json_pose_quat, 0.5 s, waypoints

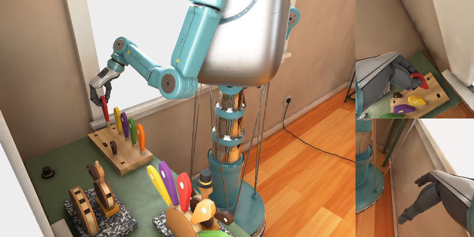R 21 -310 692, 0 0 -100, 96 29 0, 96, tips 15 -12 123, 21 106 124, 4 106 125. L 453 249 915, 12 -6 -99, -51 -86 -1, 7, tips 15 -33 125, 21 -55 126, 4 -56 125. Base. Camera -123 963 1336, 30 -81 -50, -94 -34 -2
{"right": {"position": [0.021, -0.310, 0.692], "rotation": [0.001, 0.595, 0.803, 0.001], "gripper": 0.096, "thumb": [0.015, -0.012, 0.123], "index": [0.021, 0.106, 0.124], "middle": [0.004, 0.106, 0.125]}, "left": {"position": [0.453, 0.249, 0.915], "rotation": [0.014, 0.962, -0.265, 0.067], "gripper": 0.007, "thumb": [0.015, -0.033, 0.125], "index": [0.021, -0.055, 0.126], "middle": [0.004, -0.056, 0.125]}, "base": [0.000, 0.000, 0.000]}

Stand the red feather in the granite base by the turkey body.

{"left": {"position": [0.441, 0.441, 0.967], "rotation": [0.010, 0.965, -0.256, 0.061], "gripper": 0.000, "thumb": [0.016, -0.046, 0.121], "index": [0.020, -0.046, 0.123], "middle": [0.004, -0.053, 0.123]}}
